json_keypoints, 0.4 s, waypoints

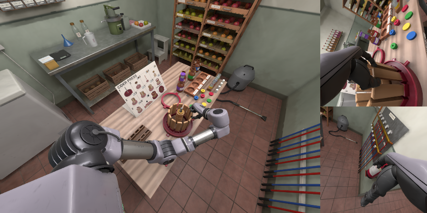R 423 -451 501, 0 0 -100, 100 0 0, 96, tips 15 -12 123, 26 105 124, 5 106 125, -16 106 122, -40 102 103. L 549 327 166, -34 27 -90, -41 -90 -12, 21, tips 14 -20 124, 22 -69 126, 5 -44 67, -12 -41 59, -27 -39 54. Base. Head 65 54. Camera 190 66 789, 24 53 -81, 91 -42 0
{"right": {"points": [423.3, -451.1, 621.3, 365.3, -451.1, 501.3, 481.3, -451.1, 501.3], "thumb": [15.0, -12.1, 123.1], "index": [25.9, 105.4, 124.4], "middle": [5.0, 106.3, 125.3], "ring": [-16.1, 106.2, 121.7], "little": [-39.7, 102.0, 103.2]}, "left": {"points": [590.8, 294.2, 274.4, 541.0, 308.0, 164.1, 557.9, 345.4, 168.9], "thumb": [14.0, -19.9, 124.0], "index": [22.4, -68.6, 125.6], "middle": [5.0, -43.7, 66.9], "ring": [-11.5, -41.1, 59.2], "little": [-27.4, -38.8, 53.6]}, "base": [0.0, 0.0, 0.000], "head": [1.142, 0.946]}

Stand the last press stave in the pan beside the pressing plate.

{"left": {"points": [590.8, 294.2, 274.5, 539.3, 304.4, 163.8, 559.6, 349.0, 169.5], "thumb": [14.5, -15.6, 124.0], "index": [22.6, -75.9, 125.8], "middle": [5.0, -43.6, 73.4], "ring": [-11.4, -40.2, 65.9], "little": [-27.3, -37.7, 58.6]}}
